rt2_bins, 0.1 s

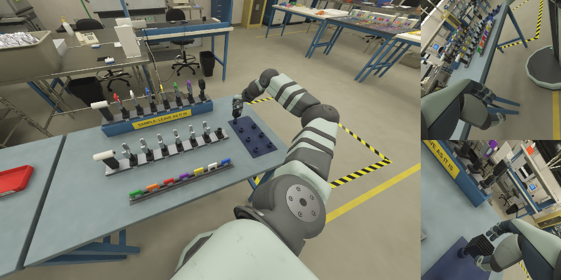R 485 -575 110, -2 -1 -100, 94 -33 -1, 42, tips 12 12 104, 20 67 105, 5 66 105, -8 34 56. L 197 481 159, -8 9 -99, -61 79 12, 30, tips 13 -18 104, 17 -60 105, 3 -60 105, -11 -61 103. Base. Head -41 50. Camera 111 -51 602, 48 -42 -77, -66 -75 0

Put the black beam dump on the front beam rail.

0 128 128 125 128 128 128 131 128 129 128 128 128 128 128 128 128 128 128 128 128 128 128 128 128 128 162 128 128 128 128 128 128 128 128 128 128 128 128 128 128 128 128 128
